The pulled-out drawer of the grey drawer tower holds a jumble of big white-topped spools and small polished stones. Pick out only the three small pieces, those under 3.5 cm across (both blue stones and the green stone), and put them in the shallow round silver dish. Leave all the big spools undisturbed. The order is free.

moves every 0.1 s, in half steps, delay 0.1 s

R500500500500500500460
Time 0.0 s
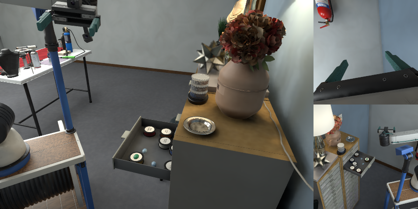C528 R446523383506522403599510508110

R503518497510502497460
R512546491523504492460
R518566489532504489500
R521572492537504490460
R524574498537504490461
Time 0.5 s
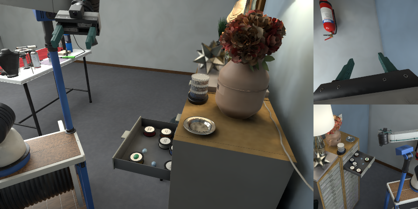C528 R449536380505542410600502506062

R530576502537506490500
R533576506537506490500
R536578509537504490500
R539580512537504490500
R542582516537506490500
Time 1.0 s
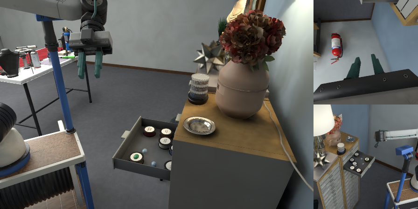C528 R459558382506570429600491500032

R546582519537506492500
R549584520537506492500
R549584522537504490500
R549586522537504490500
R552588523537506490500
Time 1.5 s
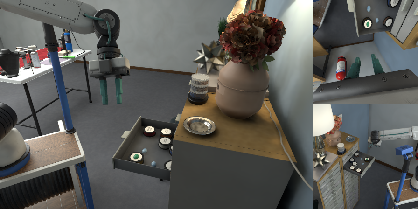C528 R472581387510589456598484490032

R556590522537506490500
R554590523537504490500
R551592521537504490500
R543588520535504491500
R534578518532504489500
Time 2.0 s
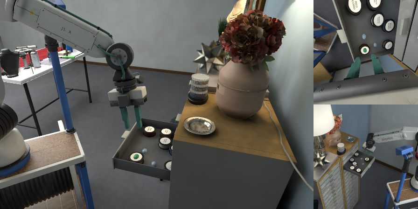C528 R486606393517598488596481478032

R523552515523502492500
R508522506
hold
hold
R501500502501502502500
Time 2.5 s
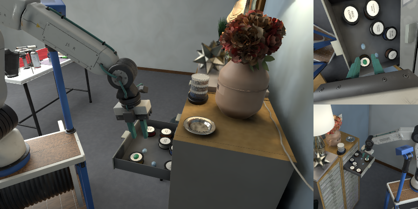C528 R489613395521598497595479475032

R505510509503510510500
R509522516505516519500
R509532518506520523500
R507534517504522524500
R503540512503516518500
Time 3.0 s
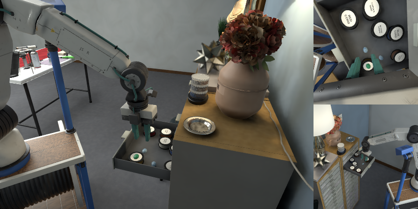C528 R491619399504600499592496461032

R502544506503508510500
R501530502
hold
hold
hold
R502512499498486501500
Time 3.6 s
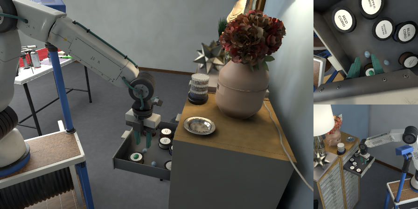C528 R491626399500600500590500457032

R502524499498472501500
R500528500500474500500
R500526500502484499500
R500522500500492500500
R500514500
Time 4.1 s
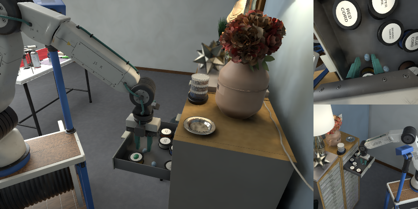C528 R492632399500600500597501474032

hold
R500506500
R500506500500500500480
hold
hold
hold
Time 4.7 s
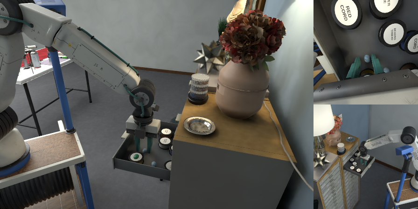C528 R492632399500600500597500475017

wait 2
R498502501500500500496
R498496501
R498484501
R502470499
R500472500
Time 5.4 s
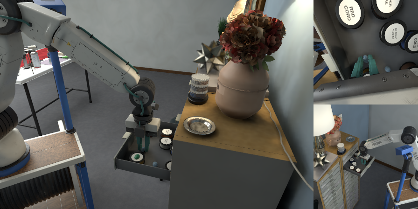C528 R492629399500600500597500475017

R500486500
hold
hold
hold
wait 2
R500468500
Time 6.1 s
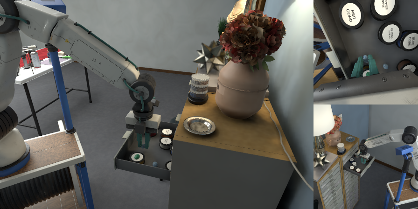C528 R492627399500600500597500475017

R502436499501504498500
R507422496504514493500
R515426494508522485500
R522428490510528483500
R527430486512530482500
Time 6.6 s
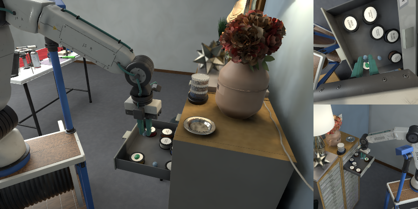C528 R495608398510599504591493460017

R535434482512528482500
R540436479512528484500
R544440478514528484500
R545442473516528483500
R548444472516526483500
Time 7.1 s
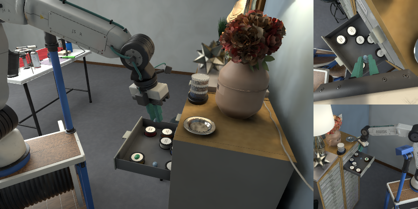C528 R506591392527595512575486436017

R552448471517526485500
R554452471519526485500
R555458466519526487500
R559462465519526487500
R562468462521526486500
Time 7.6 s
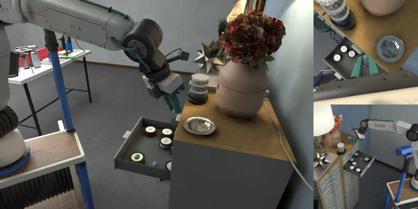C528 R521578383543588519555491417017

R564482462521524486500
R562496461521522486500
R554512469516516490500
R539522475509510495500
R522518488
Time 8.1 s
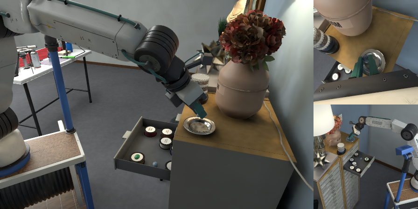C528 R536578374555580524540500408017

hold
hold
R498500501
R498502501
R498508499
R495512497
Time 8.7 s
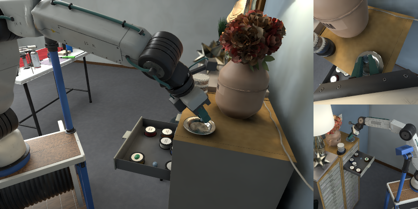C528 R536580373555580524539500408017

R495514497
R498512499499500498510
R500508500500500500507
R500504500
hold
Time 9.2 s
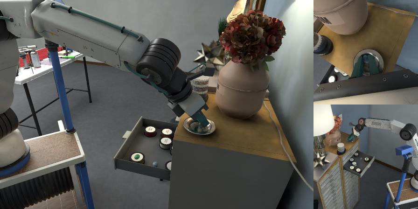C528 R536582373555580524539500408017

hold
hold
hold
hold
R486478504498498501500
R471458508496496501509
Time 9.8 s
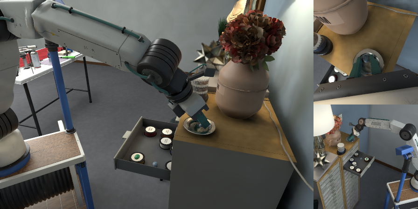C528 R536582373555580524539500408024

R456466514488488503500
R448490516481478507500
R445504517478474510500
R445514517476472511500
R446524517478472510500
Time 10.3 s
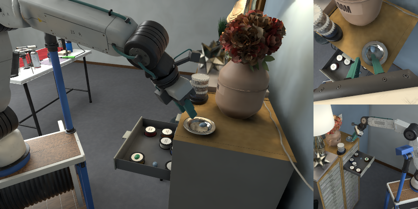C528 R523578377547586520555490417033

R450530514480472512500
R456536512481472513500
R459542511481472513500
R463548510483470513500
R469550506483470513500
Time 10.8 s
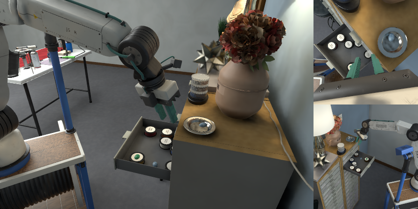C528 R510588380532594514576483438033

R472552505483470513500
R477552506485470512500
R481554505487470514500
R482556503488468516500
R484558500488468516500
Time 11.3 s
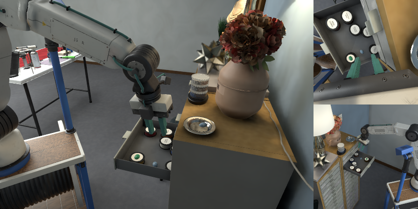C528 R503602382517598507593487465033

R488556501490468515500
R490556501490468515500
R492556500492472515500
R494564500494480510500
R498564499497490505500
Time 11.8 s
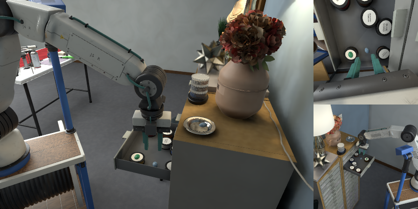C528 R500618382501600501600499493033

R498540501
hold
hold
hold
hold
hold
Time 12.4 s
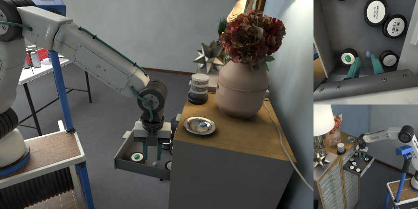C528 R500625382500600500600500496033

R504508501500510500500
R507514502500522500500
R507518502500526500500
R504518501500524500500
R502520499500516500500
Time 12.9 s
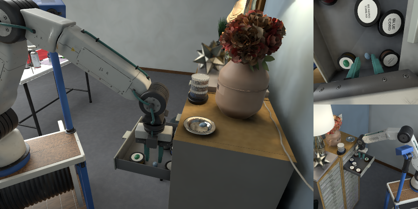C528 R501629382500600500598500479033

R500520500500508500500
R500518500
R500512500
hold
R500506500500500500480
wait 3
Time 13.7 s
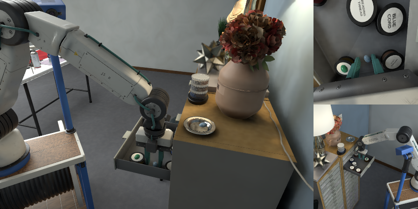C528 R502632382500600500597500475033

hold
hold
hold
R498500501500500500496
R498492501
R500478500
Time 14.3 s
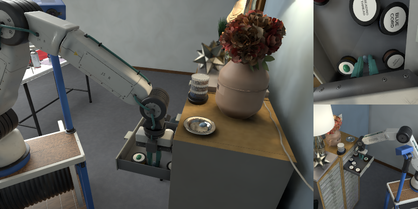C528 R501632382500600500597500475016

R500468500
R500476500
hold
hold
hold
R500470500502502499500
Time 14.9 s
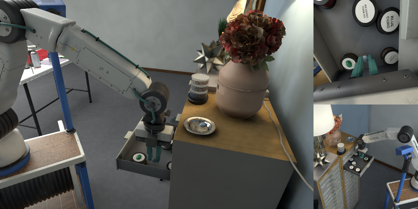C528 R502627382500600500597500475016

R502442501501506498500
R504434501504514491500
R506440500508524485500
R508440498510528483500
R512440497512528482500
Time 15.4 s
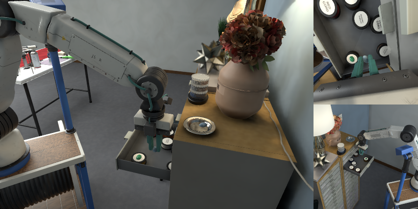C528 R503613382508600504592494462016

R514440496512528482500
R515442496512528484500
R517442495514526484500
R520444490517526485500
R524444489517528485500
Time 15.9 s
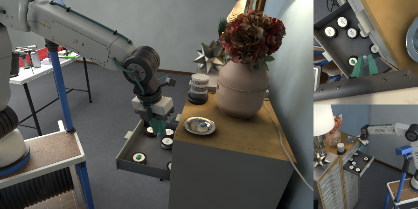C528 R507596381526596511578486438016

R528448488517528485500
R531448485517526485500
R535452482519524487500
R538456481519524487500
R540460479519524487500
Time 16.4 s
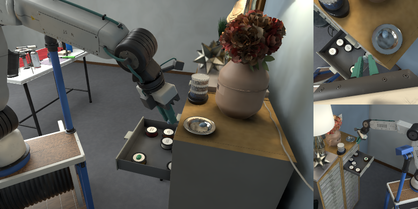C528 R515582377542589518558489419016

R545470475522524488500
R549480474522524488500
R545496475516518491500
R536508480509510494500
R523510486505504497500
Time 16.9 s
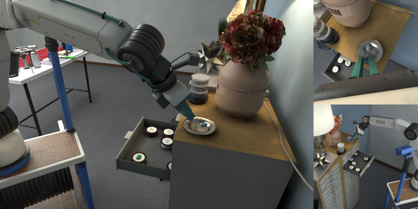C528 R527577370554581523540500408016

hold
hold
hold
R500508500
R501514502
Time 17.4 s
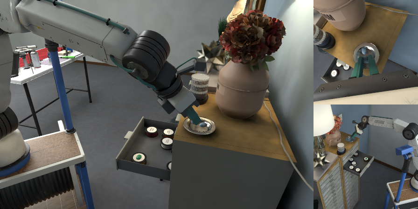C528 R529578369556580524539501408016

R501516502
R498512501498500501510
R498508499500500500507
R500504500
hold
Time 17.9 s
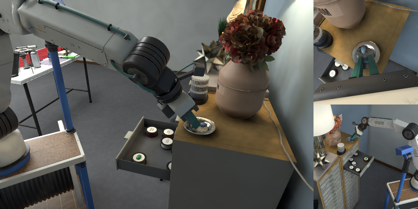C528 R529581369556580524539501408016

hold
hold
hold
hold
hold
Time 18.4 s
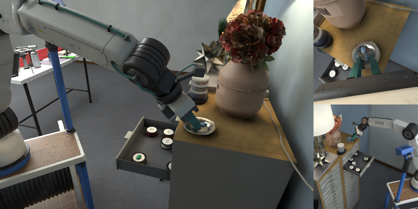C528 R529582369556580524539501408023

R485478506498498501500
R466462513494496502504
R448474522488488508500
R438504525481480513500
R434522526477476514500
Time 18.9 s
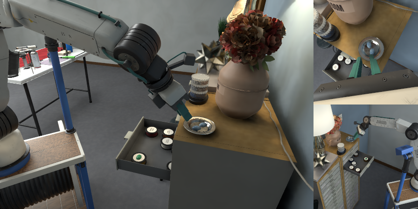C528 R519578373549584521547495412023

R434530526477474516500
R438538523477474516500
R440544522480474518500
R442548522482474517500
R447552518482472517500
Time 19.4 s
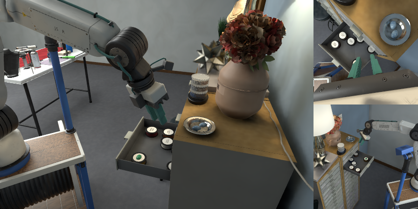C528 R502589380531594513568487428027

R451554517482472519500
R454558514485472521500
R458560513485472521500
R462564512486472518500
R470568510489470520500
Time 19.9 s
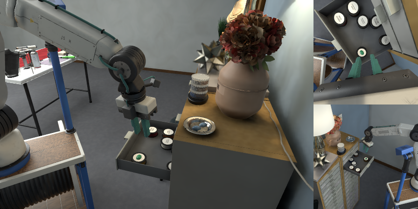C528 R490605384511599505587492451027

R477570506489472520500
R486572502493482514500
R494566502498492507500
R498542501
R498514501
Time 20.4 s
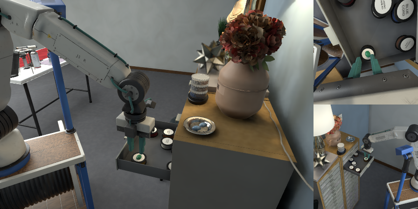C528 R487622385500600500594500465027

hold
hold
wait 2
R508512500500490500500
R512524499500484500500
R508522498498488501500
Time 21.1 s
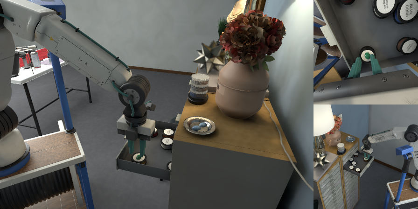C528 R488625385500600500596500471027

R500510500
R488502503499500498500
R479500506498500494500
R481500505495500483500
R486502504493500473500
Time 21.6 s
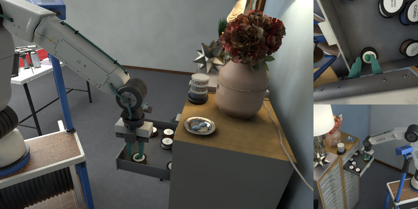C528 R485626386506600498596493473027

R490502503492500469500
R494504502492500469500
R496502501495500481500
hold
hold
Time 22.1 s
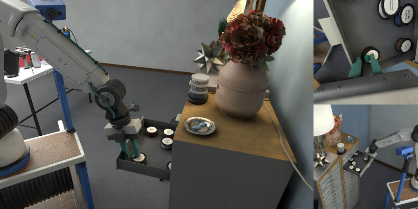C528 R484627386526596492593473474027

R498500501500500500488
hold
hold
R500500500
hold
hold
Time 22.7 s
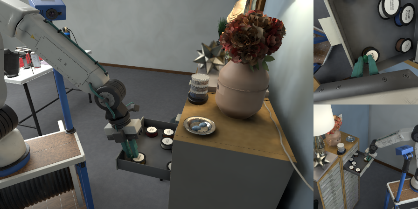C528 R484627386526596492593473474016

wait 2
R500482500
R500462500502502499500
R502440499505508497500
R508426498509514494500
R516420498514520490500
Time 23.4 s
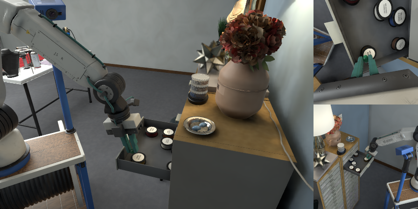C528 R484617386528596494591472469016

R525424493520524488500
R534428489522524490500
R542432487522526490500
R550436485522526490500
R555440483522526490500
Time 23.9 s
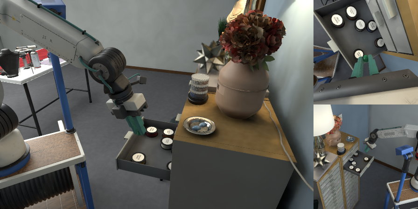C528 R493597383537593504578471444016

R561446479523526492500
R563450479523524492500
R564456477523524492500
R566458476525524491500
R570464475525524493500
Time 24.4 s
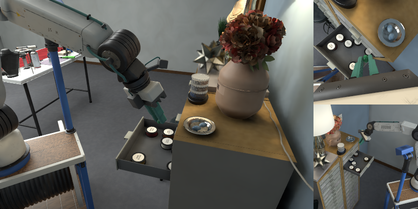C528 R510583377546588514560481422016

R572470474525524493500
R574478476525522493500
R574486474526522495500
R564498477518516497500
R549508481510508497500
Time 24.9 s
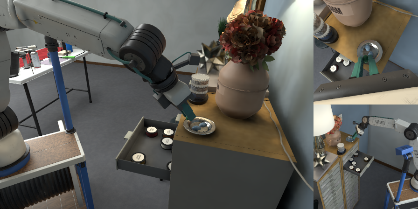C528 R529577370554581523541499409016

R527508491
hold
R500498500
hold
hold
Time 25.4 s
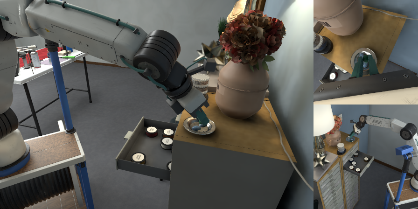C528 R534578368555580524539501408016

R498508501
R498514501
R500514500
R500512500499500498507
R500508500
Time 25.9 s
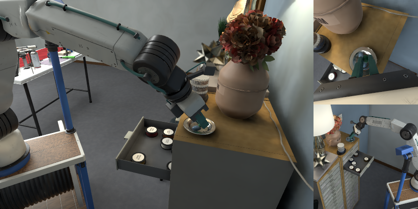C528 R534581368556580524539500408016

R500502500500500500500
hold
hold
hold
hold
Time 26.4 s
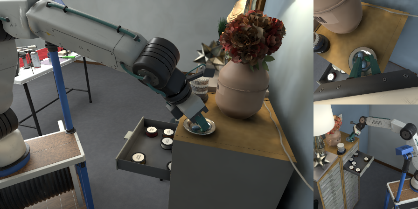C528 R534581368556580524539500408023

hold
R494472500
R484442500500500500537
R463422502
R445422502
R428424503
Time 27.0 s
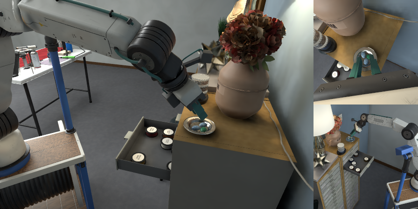C528 R529569368556580524539500408023

R422436502
R422448504
R435462503
R461480502
R488494501
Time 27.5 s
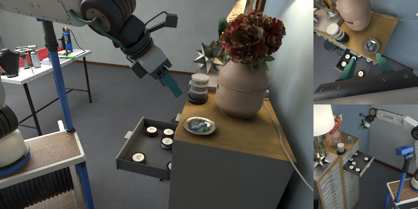C528 R510554369556579524539500408060

hold
hold
R488514518499506502504
R473530536500512506500
R460542552500518508500
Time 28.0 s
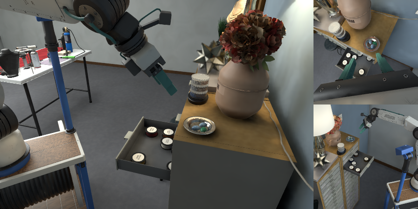C528 R507556372555580522536500407060

R453554556500522508500
R446558560500524506500
R445562558500524508500
R449564555500524508500
R450570553500524506500
